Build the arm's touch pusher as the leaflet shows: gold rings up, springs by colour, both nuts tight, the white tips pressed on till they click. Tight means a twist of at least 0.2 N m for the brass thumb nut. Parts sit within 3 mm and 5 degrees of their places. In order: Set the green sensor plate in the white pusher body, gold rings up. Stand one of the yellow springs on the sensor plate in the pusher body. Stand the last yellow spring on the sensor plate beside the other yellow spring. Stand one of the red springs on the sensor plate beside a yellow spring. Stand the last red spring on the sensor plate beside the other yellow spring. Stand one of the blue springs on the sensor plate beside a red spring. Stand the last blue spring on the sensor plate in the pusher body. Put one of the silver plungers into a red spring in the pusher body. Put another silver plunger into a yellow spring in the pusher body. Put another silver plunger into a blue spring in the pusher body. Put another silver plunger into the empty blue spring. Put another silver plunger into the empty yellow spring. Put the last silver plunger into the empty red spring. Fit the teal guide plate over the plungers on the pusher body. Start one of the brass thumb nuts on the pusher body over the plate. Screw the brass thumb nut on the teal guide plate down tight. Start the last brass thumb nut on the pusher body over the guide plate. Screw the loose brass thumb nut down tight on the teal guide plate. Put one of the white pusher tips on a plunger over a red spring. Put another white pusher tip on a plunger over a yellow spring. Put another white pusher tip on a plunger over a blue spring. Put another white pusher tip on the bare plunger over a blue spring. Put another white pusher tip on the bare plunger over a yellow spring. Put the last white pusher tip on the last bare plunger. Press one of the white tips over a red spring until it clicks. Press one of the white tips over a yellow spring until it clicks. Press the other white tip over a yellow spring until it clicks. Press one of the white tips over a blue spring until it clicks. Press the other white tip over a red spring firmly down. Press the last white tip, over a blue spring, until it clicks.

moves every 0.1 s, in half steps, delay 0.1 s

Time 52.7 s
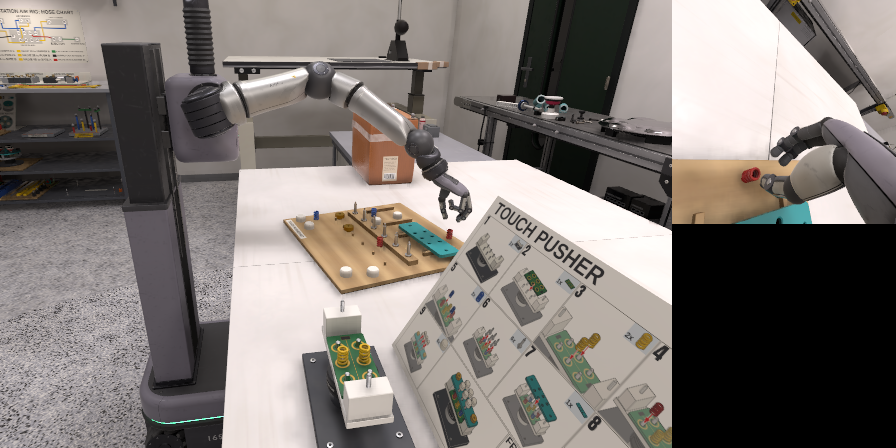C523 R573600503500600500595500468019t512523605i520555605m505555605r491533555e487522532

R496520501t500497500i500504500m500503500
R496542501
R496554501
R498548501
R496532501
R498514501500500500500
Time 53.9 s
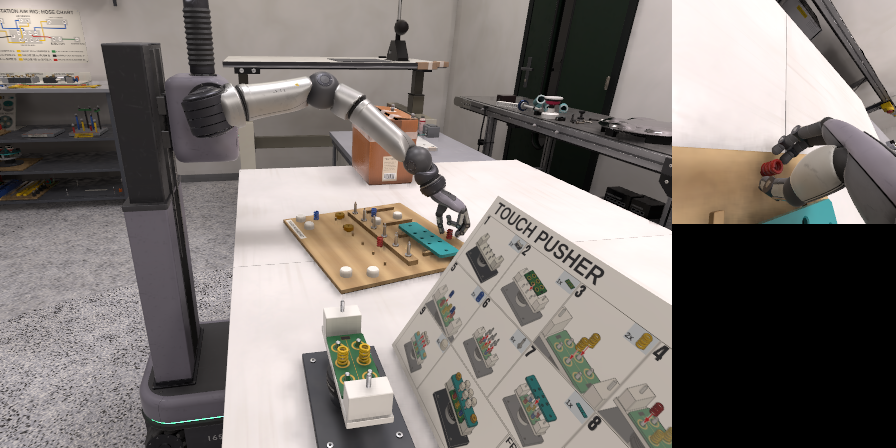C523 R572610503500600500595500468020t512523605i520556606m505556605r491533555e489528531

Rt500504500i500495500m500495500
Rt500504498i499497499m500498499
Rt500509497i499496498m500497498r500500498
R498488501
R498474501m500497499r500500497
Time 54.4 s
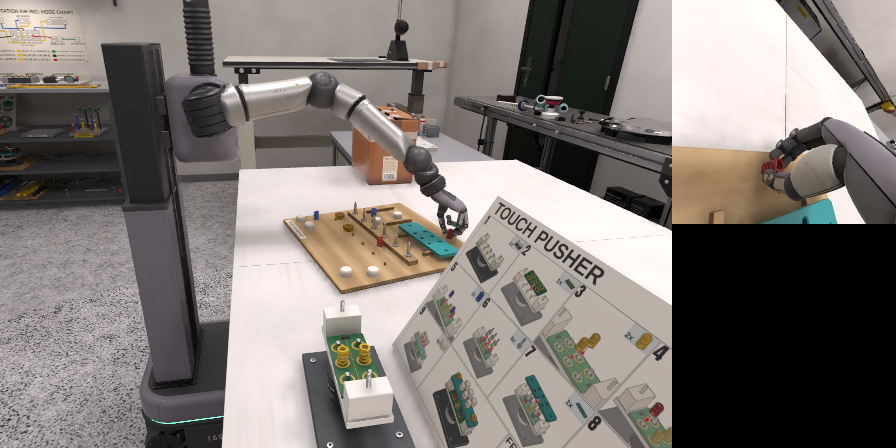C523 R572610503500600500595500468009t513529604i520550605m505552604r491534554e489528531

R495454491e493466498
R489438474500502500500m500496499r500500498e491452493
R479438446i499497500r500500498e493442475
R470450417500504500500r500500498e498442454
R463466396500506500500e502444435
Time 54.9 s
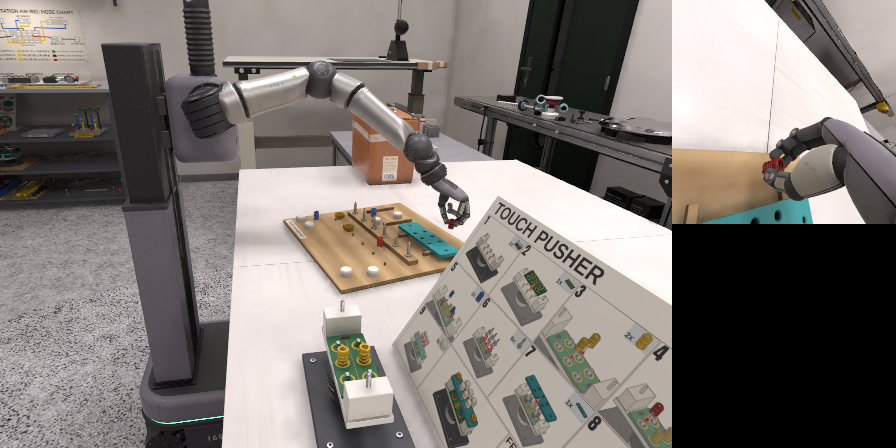C523 R570599496500600500595500467009t512529604i520551605m505552605r491534550e488518527

R461474386500506500500i500496499r500501498e501450425
R459478385500506500500e499456420
R459478385500506500500e496462418
R459476385500506500500e492466418
R459476385498506501500t501506499i499497499r500501499e491472421
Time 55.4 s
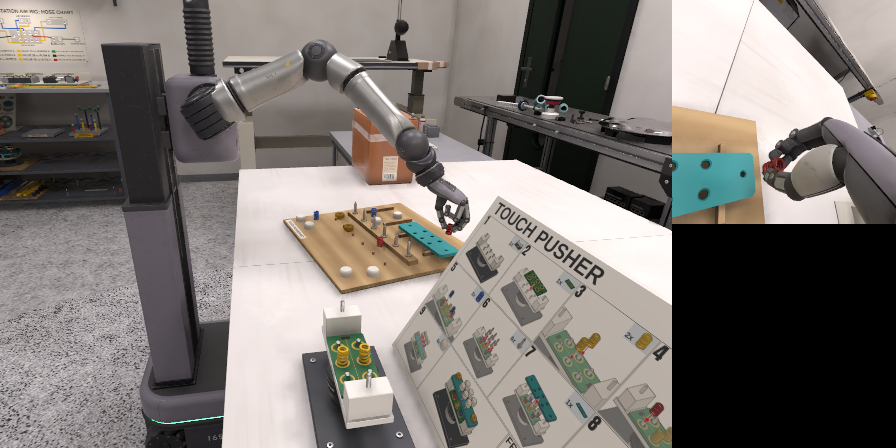C523 R562594471500600500593500463009t512529604i520550605m505552605r491535548e488508509

R455478386498506501500
R452478390
R448478389500506500500
R446480390500506500500
R442480391500506500500
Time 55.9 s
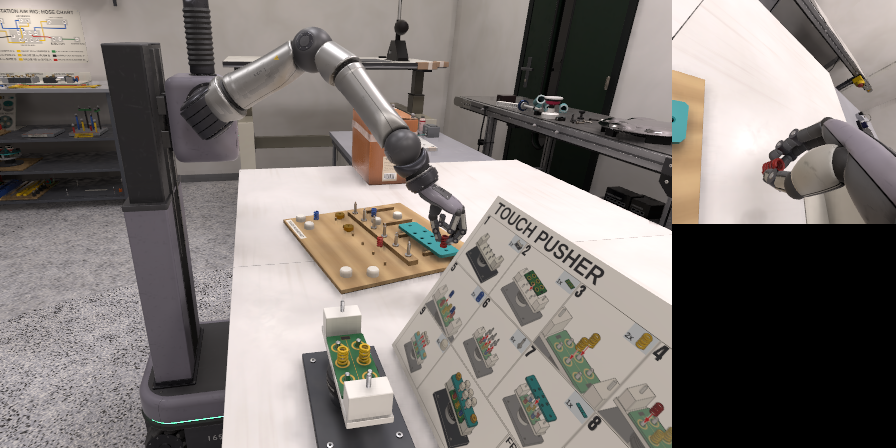C523 R552589445500600500591500459009t513529604i520550605m505551605r491535547e484503492

R439480394500506500500m500497499r500501500e472490429
R435482396500506500500i500498499
R432484399500506500500t501506498
R428484400498506501500t501505498
R425486404498506501500
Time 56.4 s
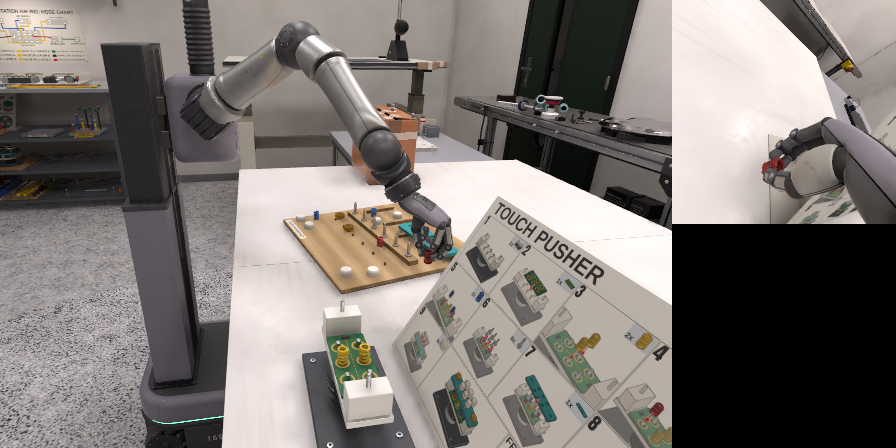C523 R538586421500600500589500455009t513529604i520550605m505552605r491536547e478502478

R423486404500506500500t501506498i499497499e463504439
R419488406500506500500t501507498
R418488406500506500500m500496499
R418488408
R417490411498506501500
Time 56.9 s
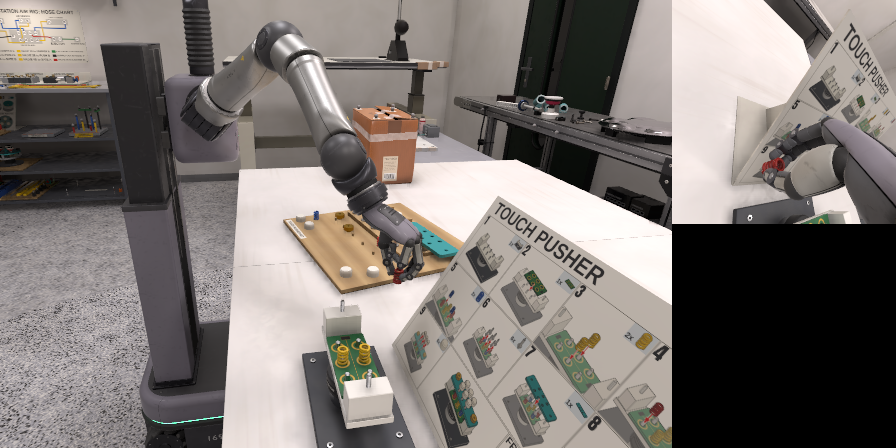C523 R521583399500600500587500451009t513529604i520550605m505551605r491536547e470503465

R417490411500506500500e461524444
R420498414500506500500e460530442
R427512422
R444530439498504501500
R466542463
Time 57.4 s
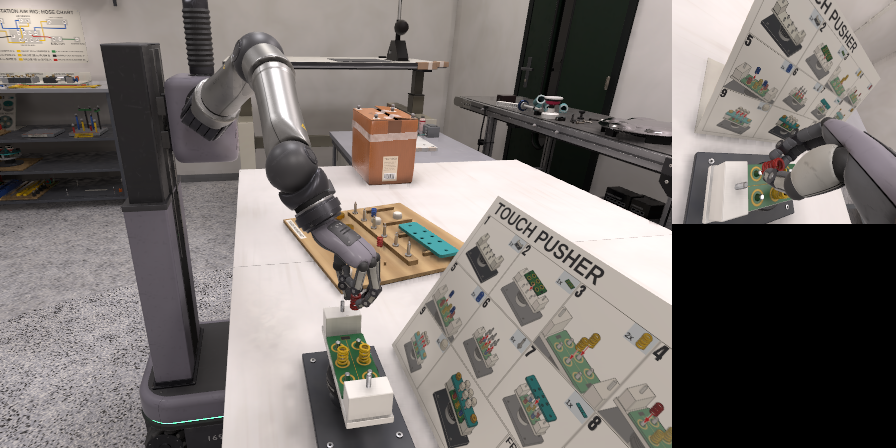C523 R504584379500600501585500448009t513529604i520550605m505551605r491536547e462510453

R486538484
R495522498
hold
hold
hold
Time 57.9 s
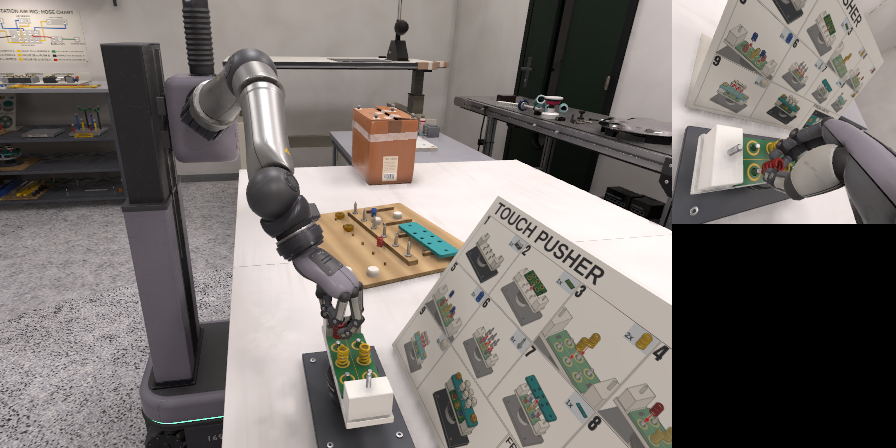C523 R501590375500600500585500447009t513529604i520550605m505551605r491536547e461514450

R501498502
R501502502
R501508502
R501514504
R501518504
R499520503
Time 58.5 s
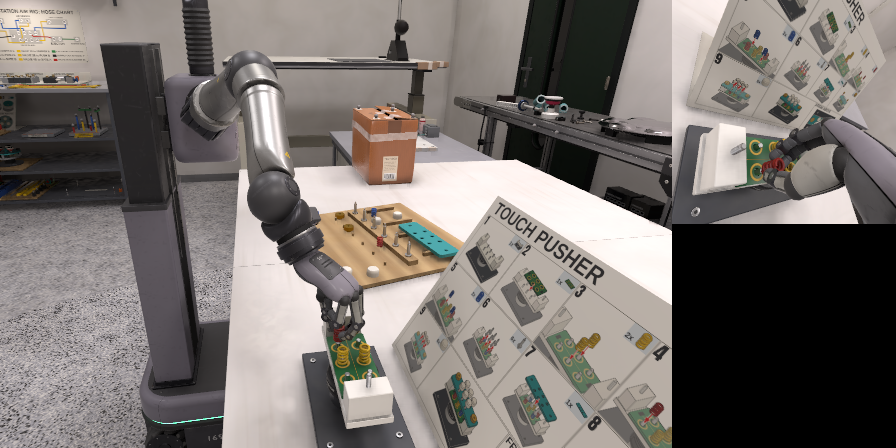C523 R501592376500600500585500447009t513529604i520550605m505551605r491536547e461515450

R498520501
R501514502
R501506502
hold
hold
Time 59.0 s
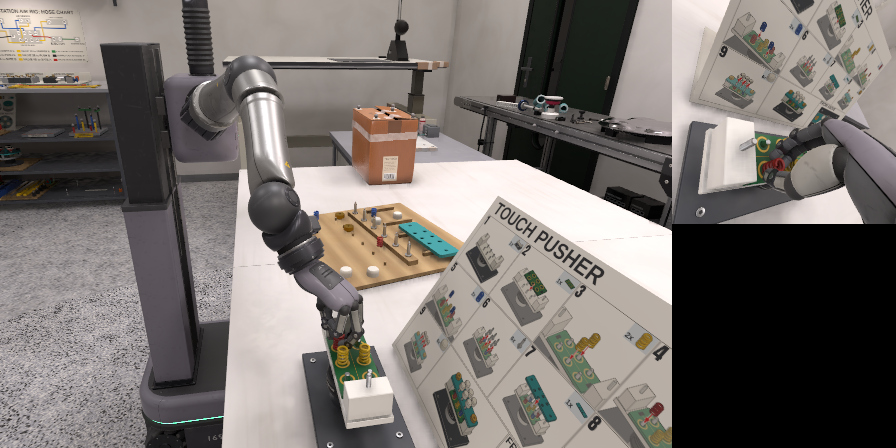C523 R501595376500600500585500447009t513529604i520550605m505551605r491536547e461517449

Rt500505499i500498500m500497499
Rt500502500i500499500m500499500
Rt500499500i500501500m500501500
Rt500498500i500503500m500503500
Rt500498500i500504500m500504500
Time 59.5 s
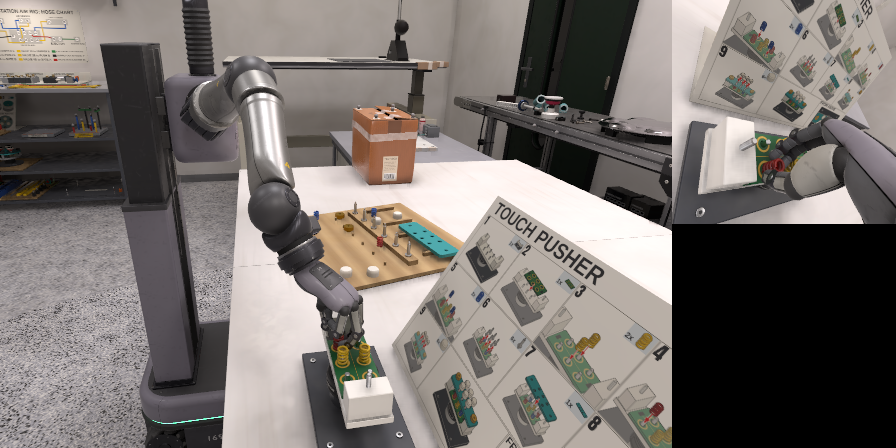C523 R501595375500600500585500447012t513527605i520551605m505552605r491536547e461517449

hold
Ri500501500m500501500
hold
Rt500498500i500501500r500498503
Rr500499504
R499492503m500501500r500499504
R499462503r500499505
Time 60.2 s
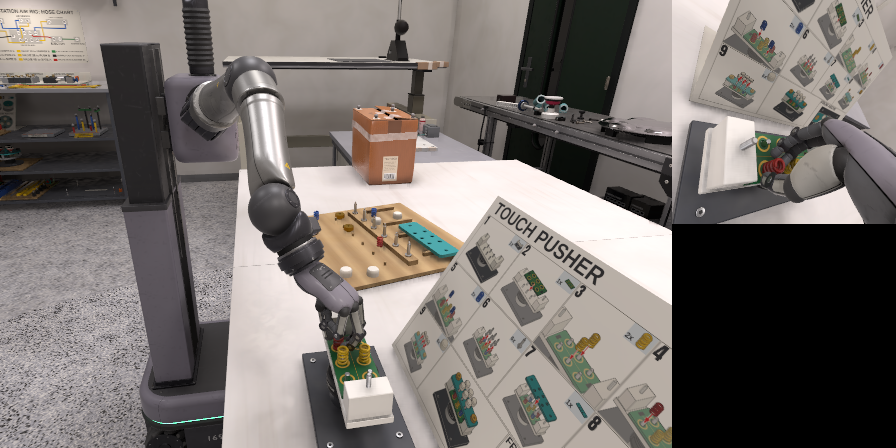C523 R501595375500600500585500447018t513524605i520555605m505555605r491535551e461517449

R499426503e499466515
R501398504r500499503
R499392504
R499406503
R499428503
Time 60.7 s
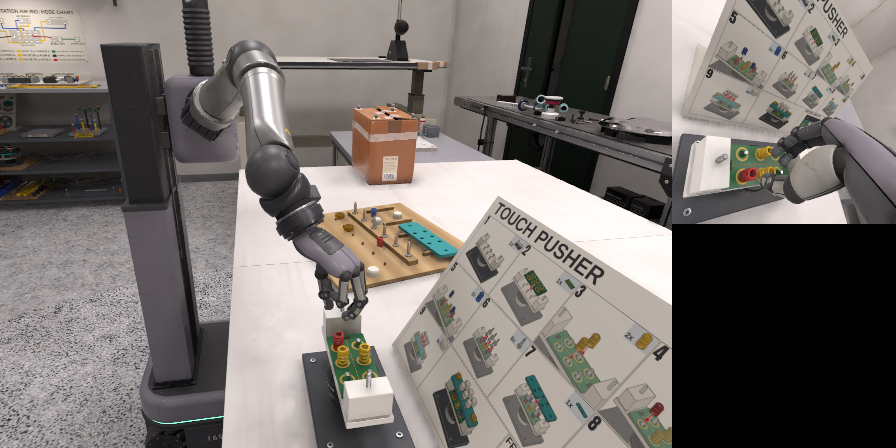C523 R501578376500600500585500447018t513524605i520555605m505555605r492534555e462508454

R501458502
R501480502
hold
hold
hold
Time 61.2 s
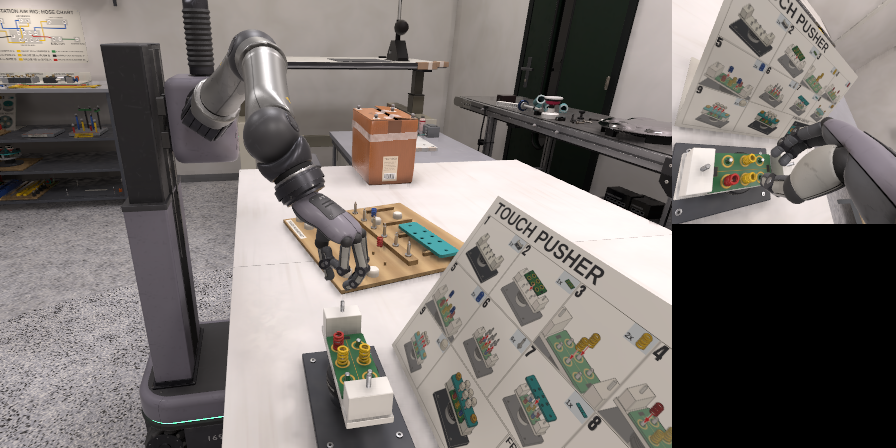C523 R501571376500600500585500447018t513524605i520555605m505555605r492534555e462507455

hold
hold
R499500504
hold
R501498504
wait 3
B499500500
B490500500
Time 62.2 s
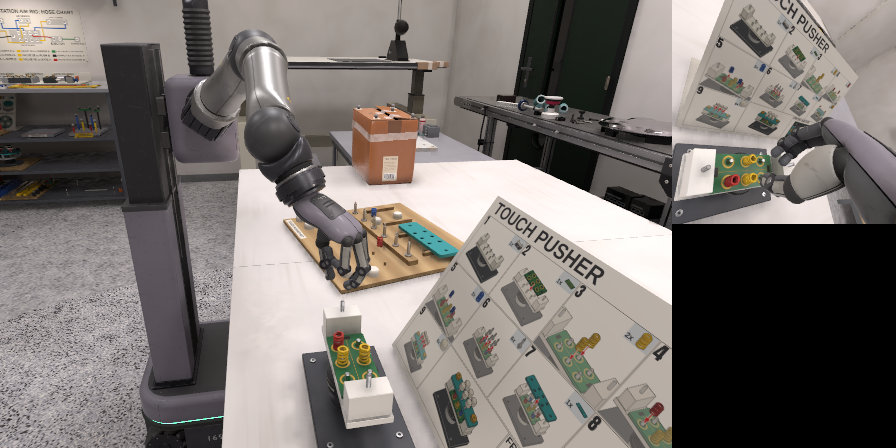C523 R501571376500600500585500447018t513524605i520555605m505555605r492534555e462506455

B475500501
B462500502
R487494500501500497500 B457500502
B461500502
R503500503 B474500501
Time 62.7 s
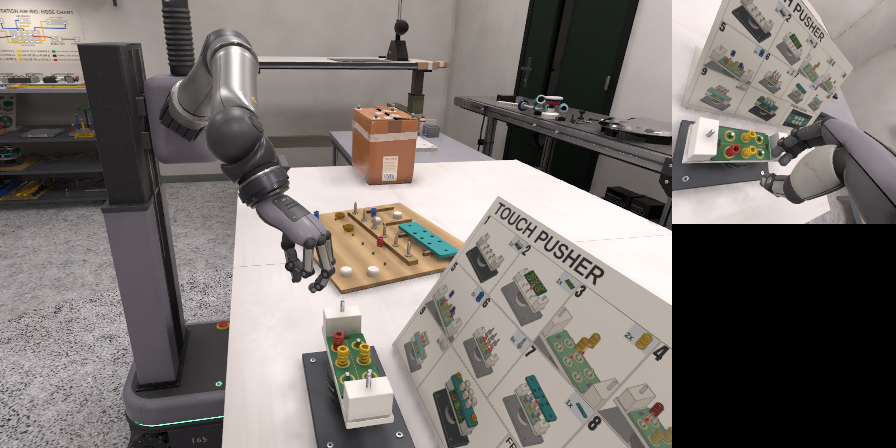C523 R485571373500600500585500447018t513524605i520555605m505555605r492534555e444506452

B489498500
B494489500
B490476500
B483463500
B479455499
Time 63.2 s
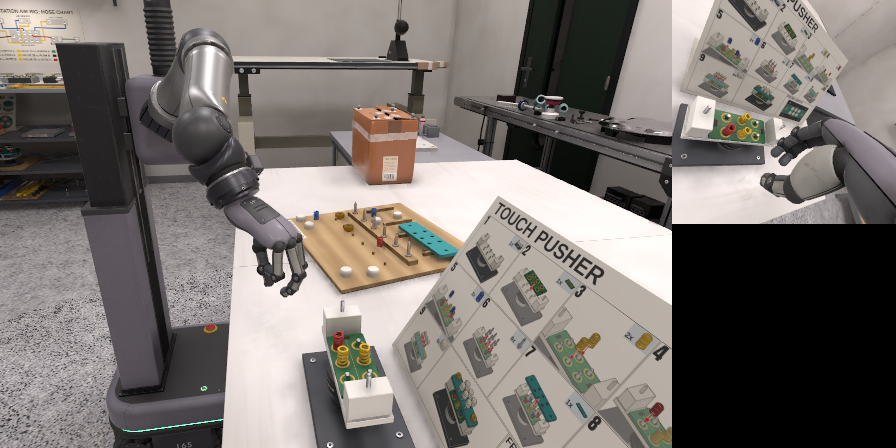C523 R480571366500600500585500448018t513524605i520555605m505555605r492534555e439507441

B478454499
B480459499
B484469500
B491482500
hold
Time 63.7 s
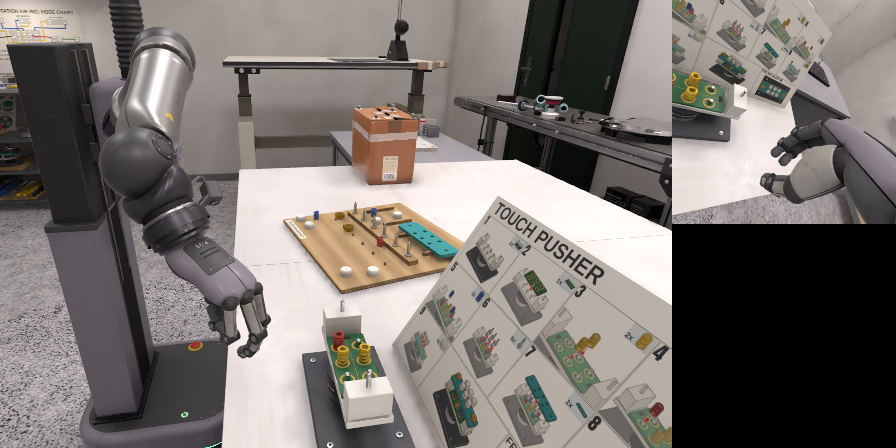C523 R473571341500600501585500448018t513524605i520555605m505555605r492534555e434506420

hold
hold
hold
hold
hold
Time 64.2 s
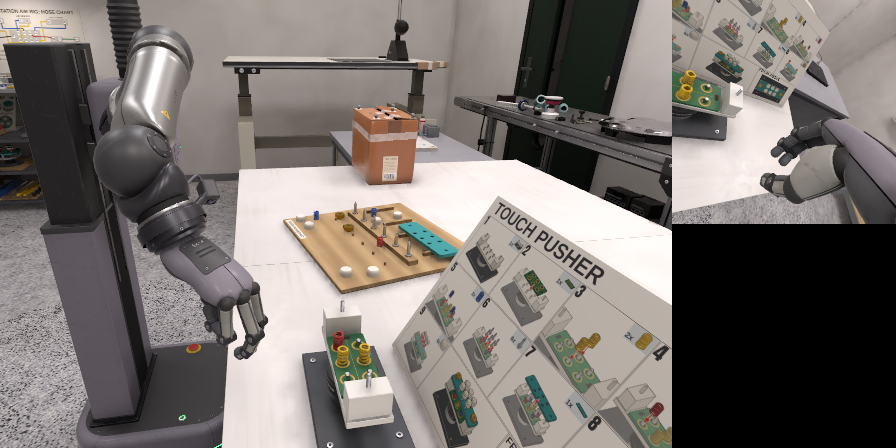C523 R473571341500600501585500447018t513524605i520555605m505555605r492534555e434507420

hold
R513504536t500496500i500504500m500503500
R525510570
R536514602
R541516615500498500500e518446568
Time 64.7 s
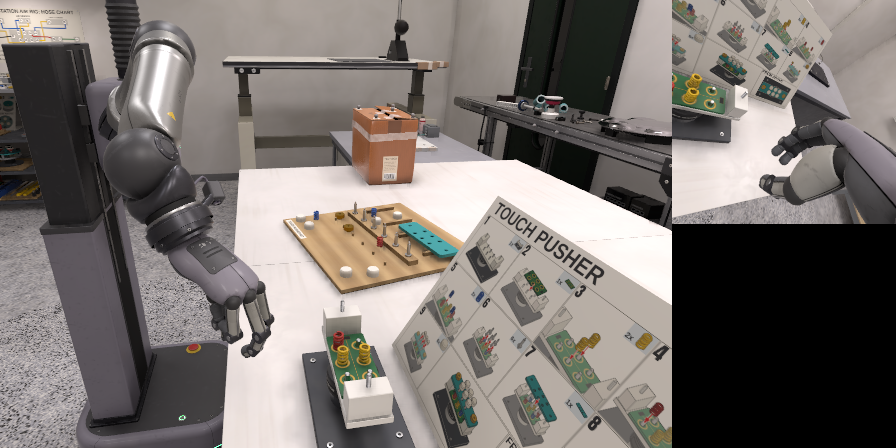C523 R476572348500600500585500447025t513521605i520558605m505558605r492534555e437501427

R543518621e513450566
R542520619e508456565
R542520619e507462563
R541520621501498502500e506468559
R543518621
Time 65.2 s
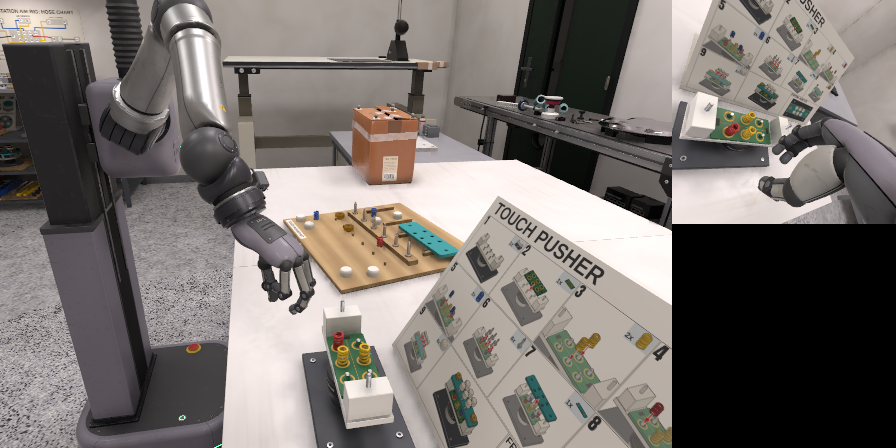C523 R485577375500600500586500448026t513520605i520559605m505558605r492534555e438490442

R543518621
R542518619500498500500
R540520619
R540518619e512492557
R543520621500498500500e522500569
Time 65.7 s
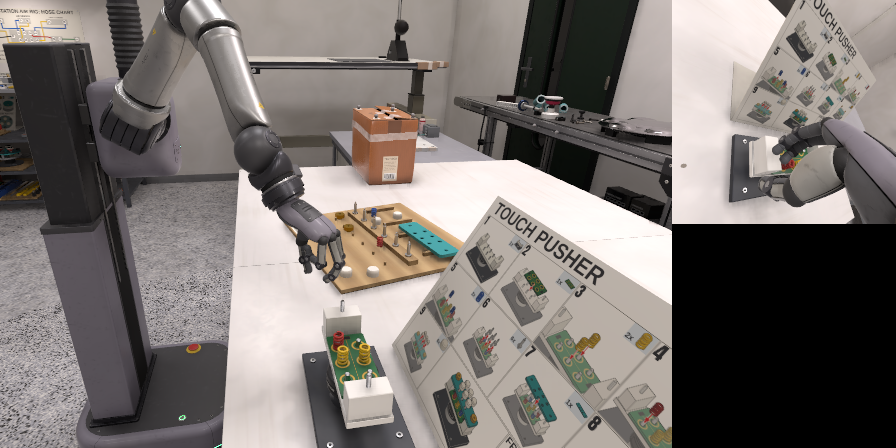C523 R495581402500600500586500449026t513520605i520559605m505558605r492534555e439486454

R543520621e529508581
R543520621e527512584
R540520619e524516585
R540520619500498500500e517516579
R542520619e512518570
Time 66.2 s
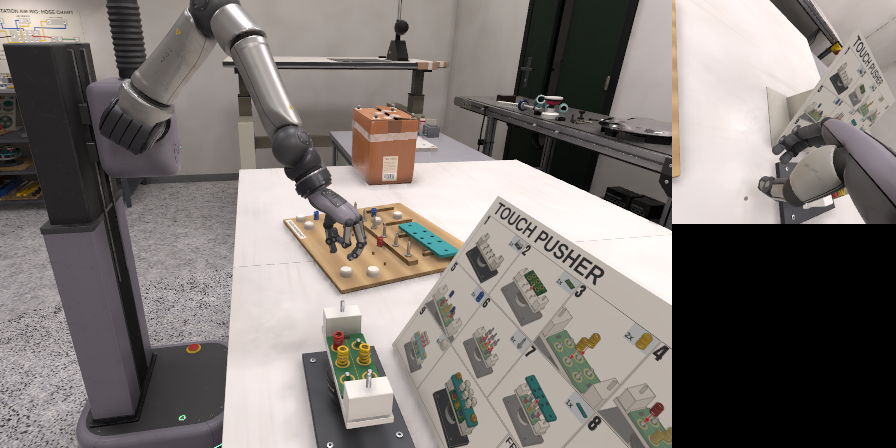C523 R505586428500600500587500450026t513520605i520559605m505558605r492534555e445489473

R543518621e507516557
R542518619
R542518619502498499500
R542518619e510518528
R543520621500498500500
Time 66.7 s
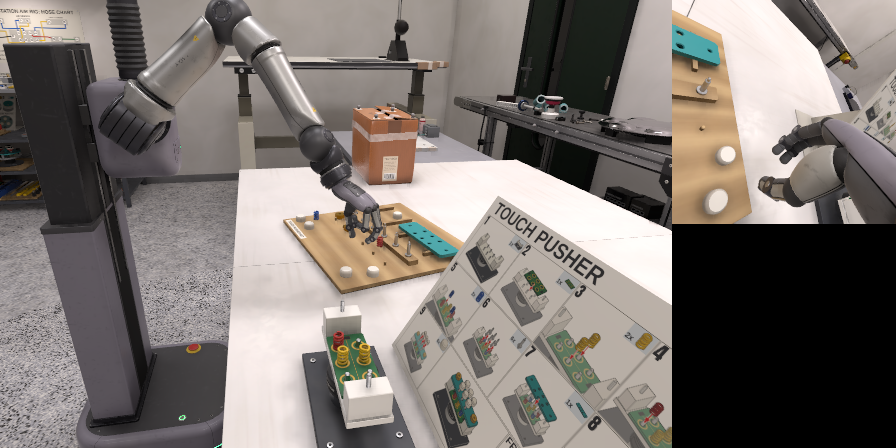C523 R514591455500600500587500451026t513520605i520559605m505558605r492534555e447492484

R543518621
R542518619500498500500
R538518614
R535520604
R525526578
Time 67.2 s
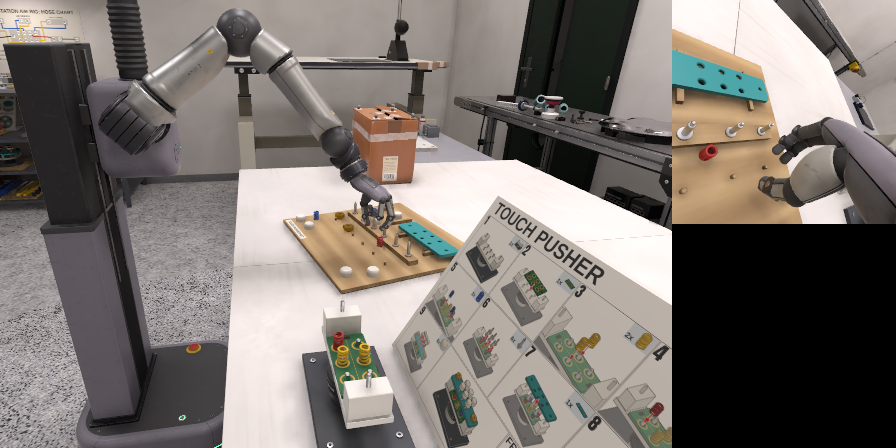C523 R524595481499600499588500452026t513520605i520559605m505558605r492534555e451499490

R515532550
R507526525
Re507512502
hold
hold
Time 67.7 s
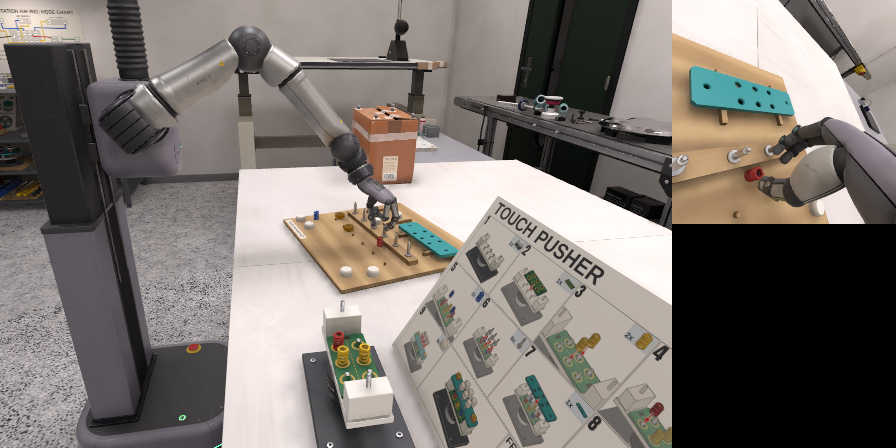C523 R527601490499600500588500452026t513520605i520559605m505558605r492534555e453504492

R498498501500498500500
hold
hold
R499518496
R498536494501500497500
